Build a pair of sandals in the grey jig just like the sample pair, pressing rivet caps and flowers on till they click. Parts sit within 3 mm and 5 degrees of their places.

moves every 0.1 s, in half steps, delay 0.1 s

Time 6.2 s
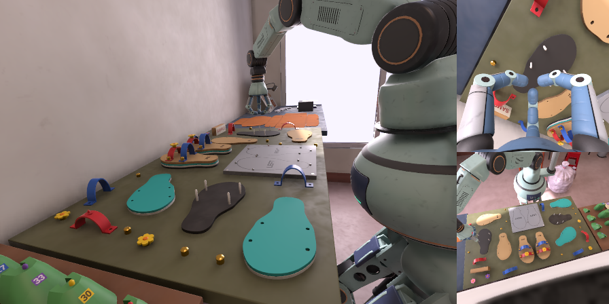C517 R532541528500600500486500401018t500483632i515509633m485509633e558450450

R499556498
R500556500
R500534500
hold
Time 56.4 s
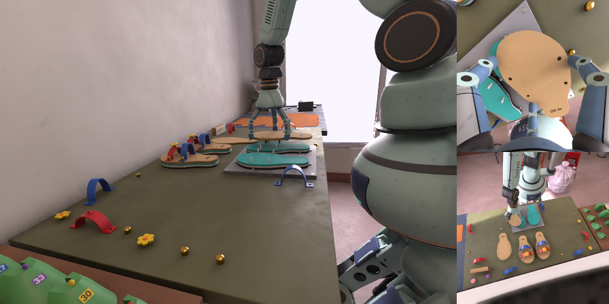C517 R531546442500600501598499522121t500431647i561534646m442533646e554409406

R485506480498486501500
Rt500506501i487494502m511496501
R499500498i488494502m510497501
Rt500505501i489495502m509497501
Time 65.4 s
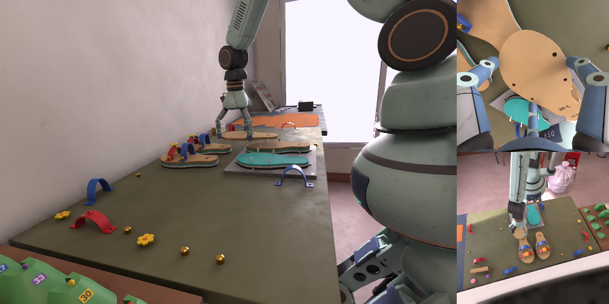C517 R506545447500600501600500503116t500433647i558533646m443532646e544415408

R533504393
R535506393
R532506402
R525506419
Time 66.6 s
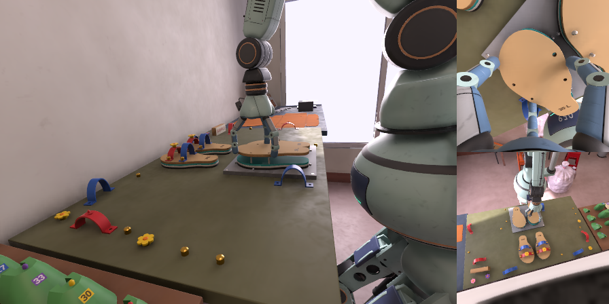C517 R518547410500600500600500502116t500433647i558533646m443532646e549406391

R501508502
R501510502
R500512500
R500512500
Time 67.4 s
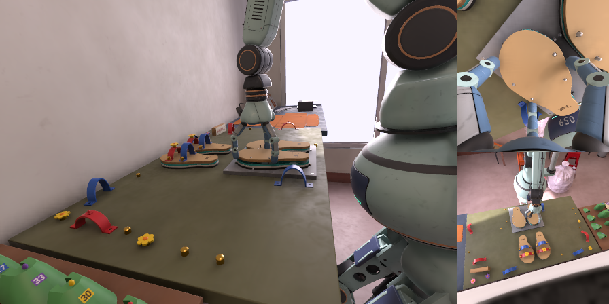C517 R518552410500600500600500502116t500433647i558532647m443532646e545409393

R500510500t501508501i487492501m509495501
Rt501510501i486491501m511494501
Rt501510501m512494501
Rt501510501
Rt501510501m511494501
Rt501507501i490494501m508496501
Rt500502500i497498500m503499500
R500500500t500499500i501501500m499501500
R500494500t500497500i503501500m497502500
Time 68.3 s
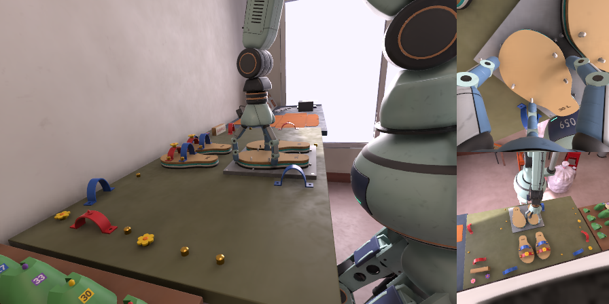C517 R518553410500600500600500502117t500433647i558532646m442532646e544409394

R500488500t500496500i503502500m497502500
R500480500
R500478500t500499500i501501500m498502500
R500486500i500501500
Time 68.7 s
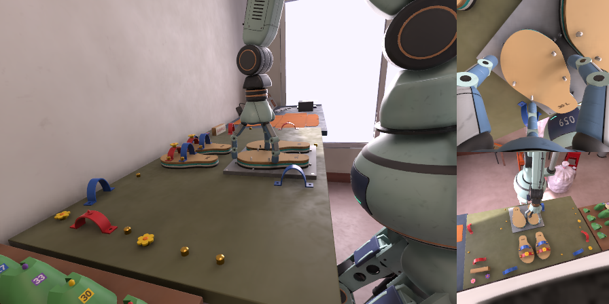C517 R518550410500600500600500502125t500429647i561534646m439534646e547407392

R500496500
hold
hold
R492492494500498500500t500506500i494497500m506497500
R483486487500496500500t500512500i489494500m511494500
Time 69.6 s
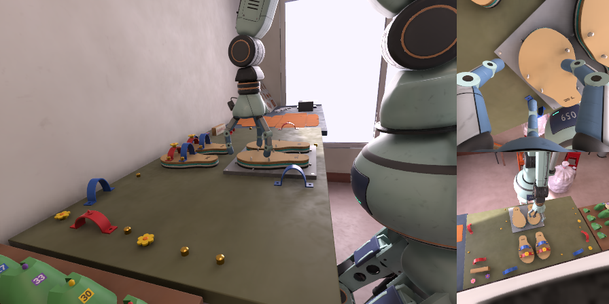C517 R510545404500600500600500510098t500442647i548528646m451528646e546406387

R435496452500486500500t500505500i489494500m511494500
R436498450500484500500t500508500i490494500m511494500
R436498450499484503500t500509500i490494500m510494500
R434500451499484503500t500510500i490494500m510494500
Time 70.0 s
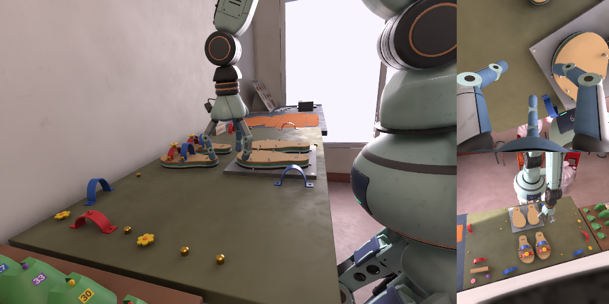C517 R496545393501600501598499521073t500449647i536521646m464521646e540409383

R435502452498484501500t500511500i490494500m510494500
R435502452500484500500t500512500i491495500m509495500
R437502452500484500500t500512500i496498500m504498500
R436502450498486501500t500513500i497498500m503498500
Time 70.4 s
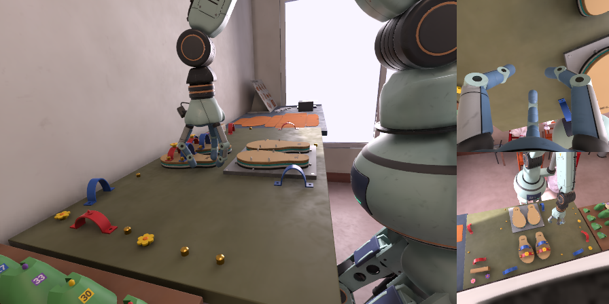C517 R483545384501600501595499532050t500460647i526515647m474515646e535413380

R436504450498484501500t500504499i494497499m506497499
R435504452499484503500t500512496i482490493m518490493
R435504452501484502500t500506498i495497498m505497498
R437504452500484500500t500514496i489493494m511493494
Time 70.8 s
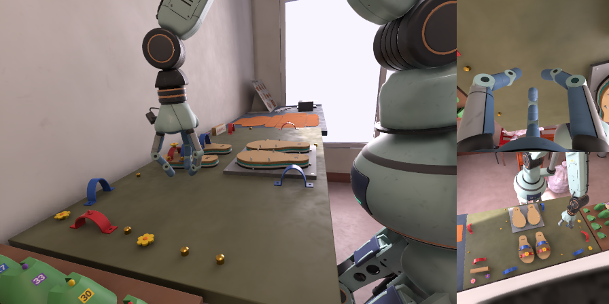C517 R467545372500600500590500544023t500475645i514509644m485509643e525421374

R436506450498484501500t500497502i510506504m490505504
R436506450499486503500
R437506452501486502500
R435506452500484500500
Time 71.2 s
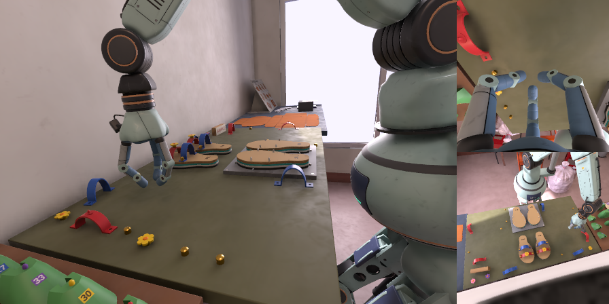C517 R455546362500600500585500553028t500476645i518511645m482510645e519427369

R435506452498484501500
R437508452499484503500i501500500
R443508456501486502500
R451508462500488500500
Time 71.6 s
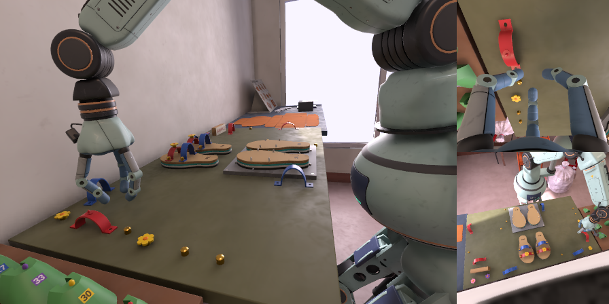C517 R439548350500600500577500564036t500473646i523513647m477513647e510441362

R466508476498492501500
R480506484
R491502492501498502500
hold
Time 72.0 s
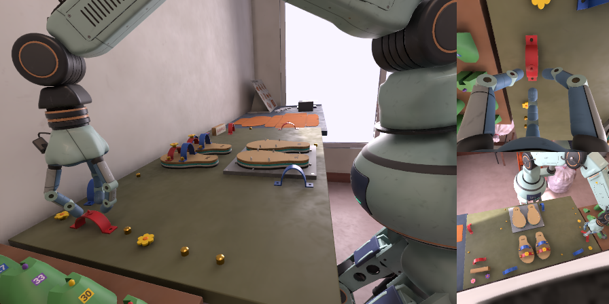C517 R432549345500600500573500568037t500473646i523513647m477513647e507447360

hold
hold
R499506504
R496512506
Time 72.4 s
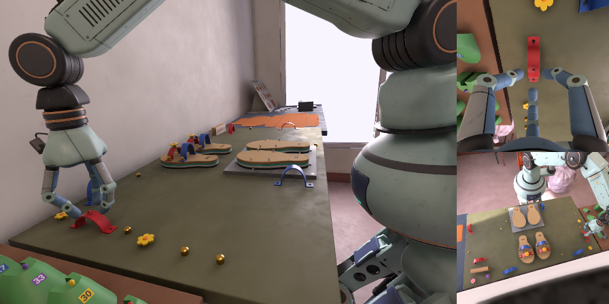C517 R432549345500600500573500568037t500473646i523513647m477513647e507447360

R495516504
R498516501
R500512500
R500508500498498501500
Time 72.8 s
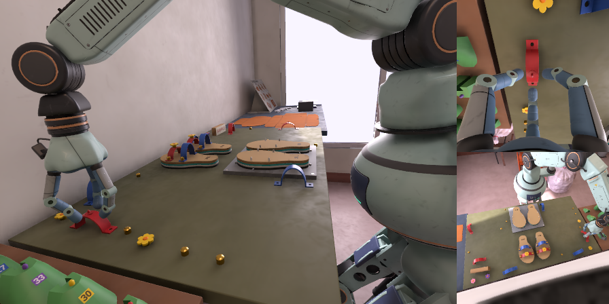C517 R431553346500600500573500568037t500473646i523513647m477513647e506449360

hold
R500502500500500500500
hold
hold
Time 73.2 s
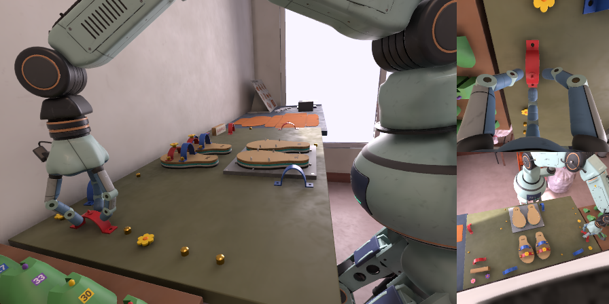C517 R431554346500600500573500569037t500473646i523513647m477513647e506449360

Rt500504500i496498500m505498500
hold
Rt500504500i496498500m505498500
Rt500504500i496498500m503498500
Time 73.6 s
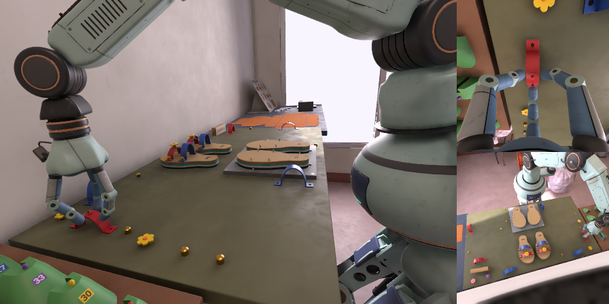C517 R431554346500600500573500569030t500477646i520512647m481511647e506449360

Rt500502499i496498498m504498498
Rt500503500i498499500m501499500
Ri497498499m503498499
Rt500502499
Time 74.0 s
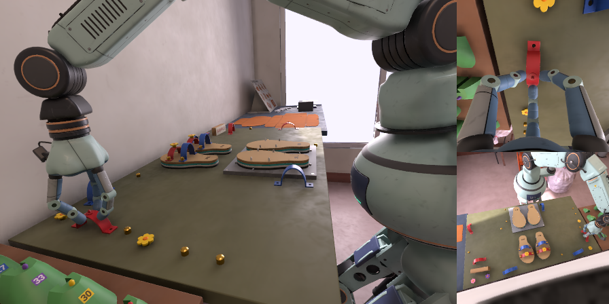C517 R431554346500600500573500569024t500480647i517511647m484509646e506449360

Rt500502499i497497499m503498499
Rt500503499
hold
hold
hold
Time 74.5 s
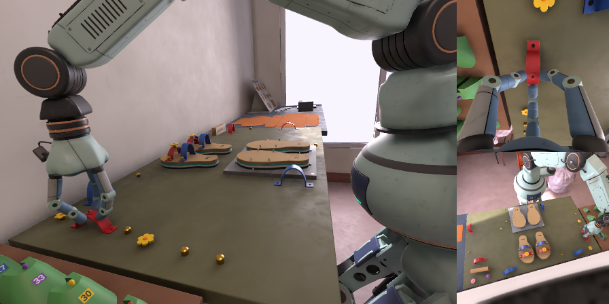C517 R431554346500600500573500569022t500480646i517511647m486508646e506449360

R500492500
R503484501
R510482509500496500500
R520482523500490500500
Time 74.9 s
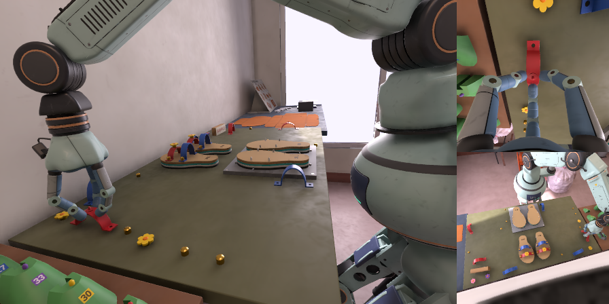C517 R432551346500600500572500569021t500480646i517511647m487508645e506448360

R540482541500482500500
R557482561500474500500
R573484578499466498500
R583484588501462497500t500502499i497496498
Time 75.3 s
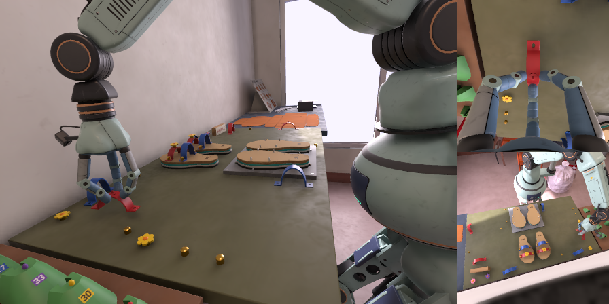C517 R444547359500600499557501582021t500480646i517511647m487508645e514434368

R584486590502460499500
R585488589500460500500
R586488591499460498500
R586488591501460497500
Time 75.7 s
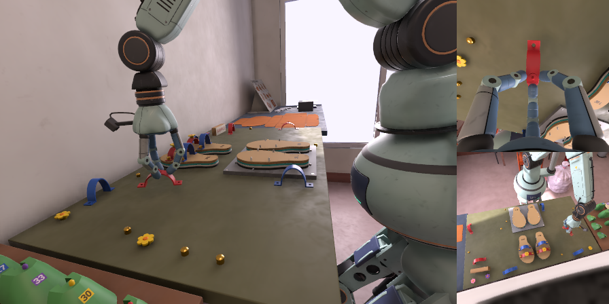C517 R463545379499600499530501595021t500480646i516510646m487508645e525421378

R586488591502460499500
R584490590502460499500
R584490592501460497500
R586492591501460497500
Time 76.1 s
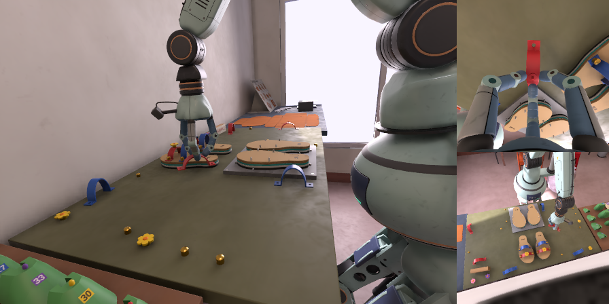C517 R482542399499600500500500600021t500480646i516510646m487508645e536413386

R586492591501460497500i499496499
R586492591501458497500
R584494592502460499500
R584494592502460499500
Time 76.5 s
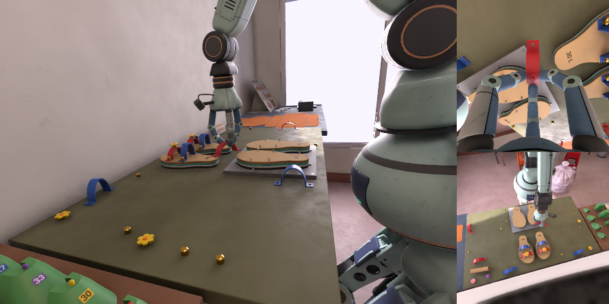C517 R501541419499600500469500595021t500480646i517510646m487508645e546408393

R585496589501460497500
R584498590501460497500
R577500582502464499500
R564500571502468499500
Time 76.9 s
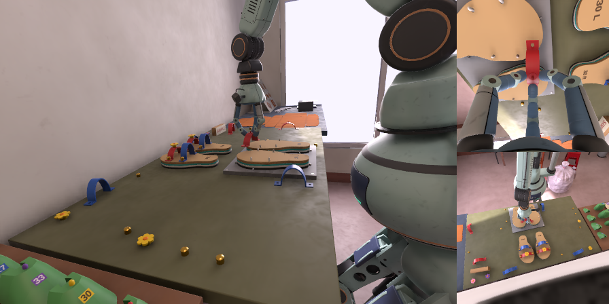C517 R517540436500600500446500584021t500480646i517510646m487508645e551407399

R545502550501478497500
R526502531501488497500
R511502513502494499500
R503502503500498500500
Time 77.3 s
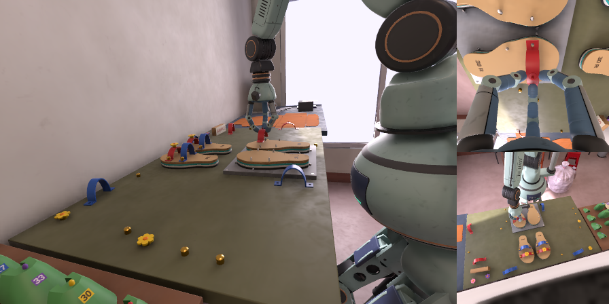C517 R526540446500600500434500575021t500480646i517510646m487508645e555407404

hold
hold
R497506499501502496500
R496512499498504494500
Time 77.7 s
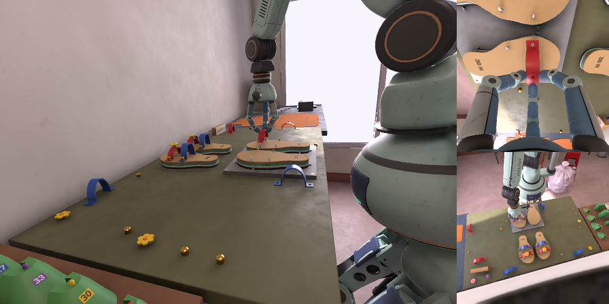C517 R526541446501600500434501575021t500480646i517510646m487508645e554408404

R497514499
R500510500
R500508500
R500510500
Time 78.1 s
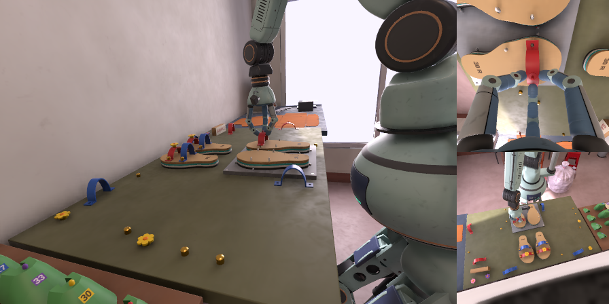C517 R526543446502600499435502576021t500480646i517510646m487508645e553409406

R500510500
R500508500
hold
Rt500503499i497498499
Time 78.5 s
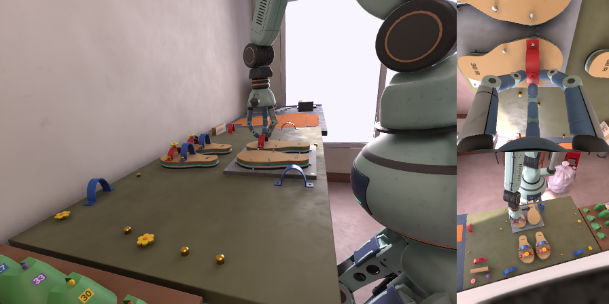C517 R526545446502600499435502576021t500480646i518510647m487508645e552410407

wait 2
Rt500502499i498499499
R500500500t500499500i500499500
R500494500t500498500i502501500m498501500
R500488500t500498500
R500480500
R500476500m498501500
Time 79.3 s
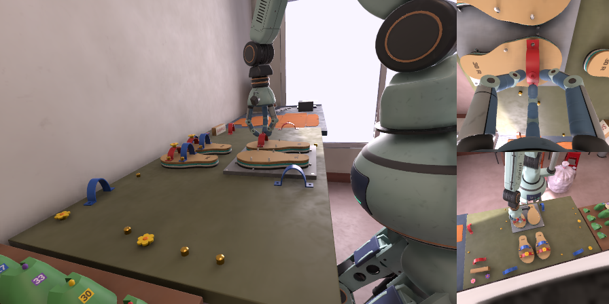C517 R526542446502600499435502576025t500477646i519511647m485509645e553409405

R500486500m497502501
Rm496502501
hold
Rm498501501
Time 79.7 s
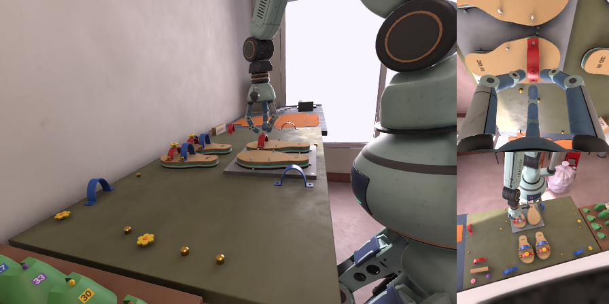C517 R526541446502600499435502576027t500477646i519511647m482510646e554408404

R501498502i499500500
R502498512t500505498i493496497m506497498
R505502528t500501500i499500500m501500500
R514514552t500507497i491495496m508495496
R518524576501500502500t500498501i502501501m498501501
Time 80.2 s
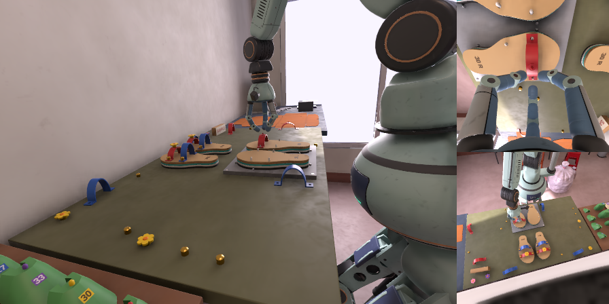C517 R527541449502600499435502576022t500480645i516509645m484509645e554409406

R522532594t500504499i494497498m506496498
R525536605503502501500t500497502i504503502m496502502
R524540600
R521540586503500501500
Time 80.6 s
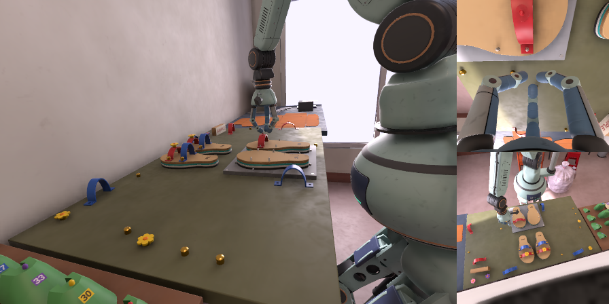C517 R532548471501600499436501577018t500481646i514508645m486508645e553420424

R514534561
R510526535503500501500
R505514515
R501506504
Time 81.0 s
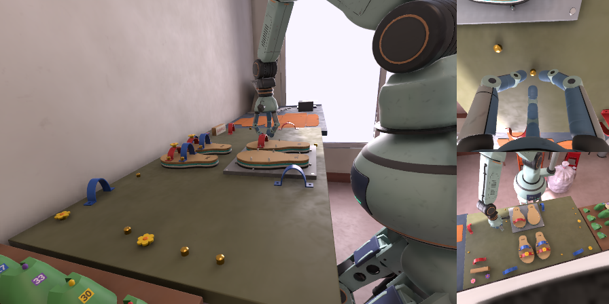C517 R534555483500600500436500577024t500479647i517510646m483510646e553426431

hold
hold
hold
R500504500
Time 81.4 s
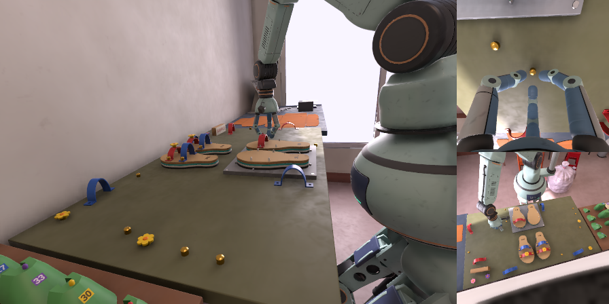C517 R534555483500600500436500577024t500479647i517510646m483510646e553426431

R501508502
R501510502
R501508502
R500508500
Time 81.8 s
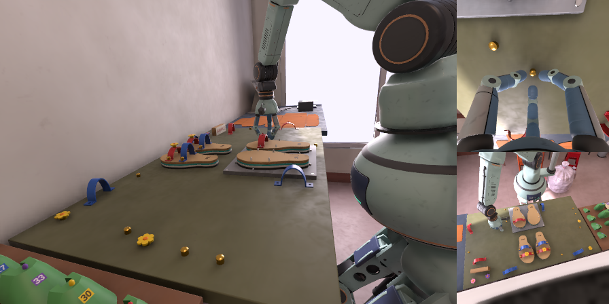C517 R535557483500600500436500577024t500479647i517510646m483510646e553427432

R500510500
R500510500
R500510500
R500510500
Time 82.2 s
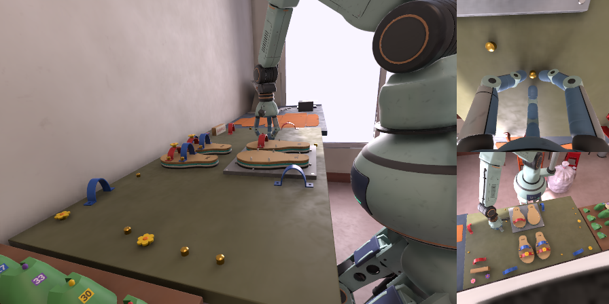C517 R535559483500600500436500577024t500479647i517510646m483510646e553429433

R500508500
R500500500
hold
hold
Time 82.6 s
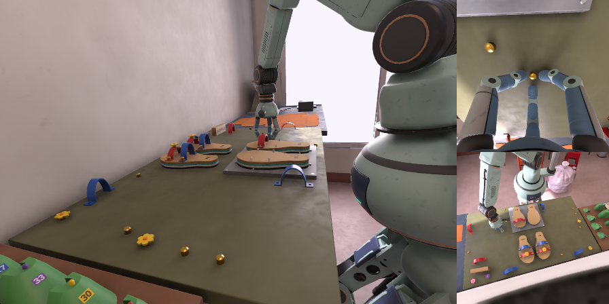C517 R535559483500600500436500577024t500479646i517511646m483510646e552429433

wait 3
Rt500505500i497497500m503498500
hold
Rt500505500i496498500m504498500
Rt500501500i499499500m502499500
Rt500503499i497498499m503498499
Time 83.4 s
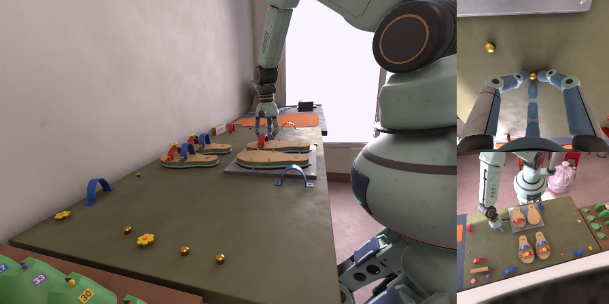C517 R535559483500600500436500577017t500484646i515508646m485508646e552429433

Ri497498499
hold
Rm502499499
Rt500502499
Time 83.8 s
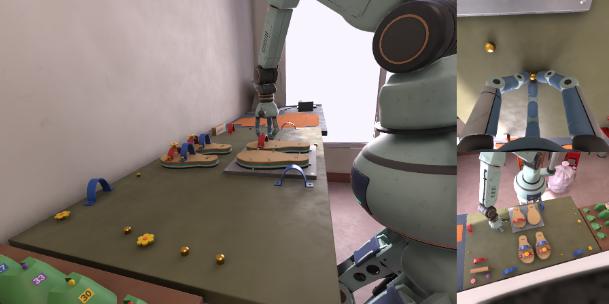C517 R535559483500600500436500577013t500485646i513508646m488507645e552429433

hold
Ri498498499
R500496500
R500490500
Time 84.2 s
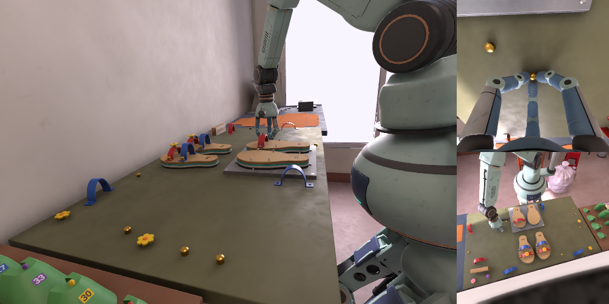C517 R535559483500600500436500577012t500486646i513508646m489506645e553429433

R498482494
R496476482
R493472462
R486470435500498500500
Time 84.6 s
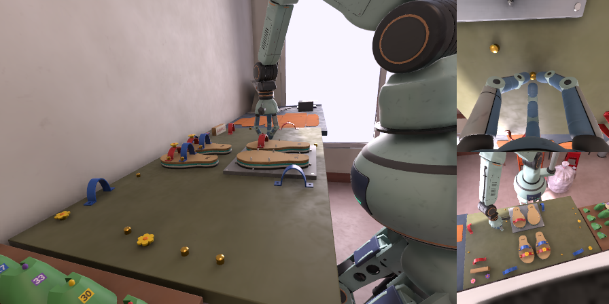C517 R534556481500600500436500577012t500486646i513508646m489506645e553426430

R483470413
R482472403498496501500
R483476413
R488482441
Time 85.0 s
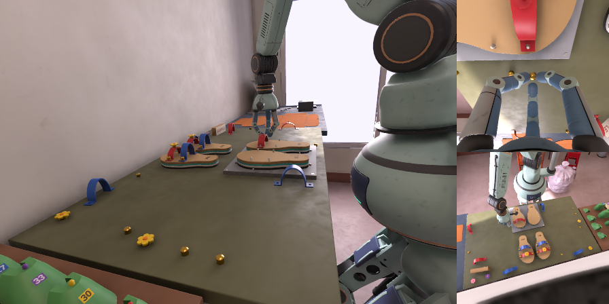C517 R531549462500600500434500575012t500486646i513508646m489506645e553414416

R493488467
R497496486
hold
hold
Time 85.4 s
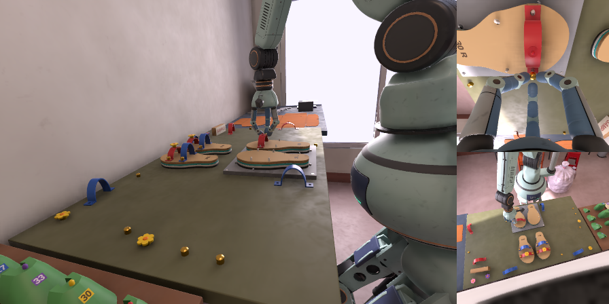C517 R529547455500600500434500575012t500486646i513508646m489506645e553413412

hold
R501504502
R499508503
R498510501
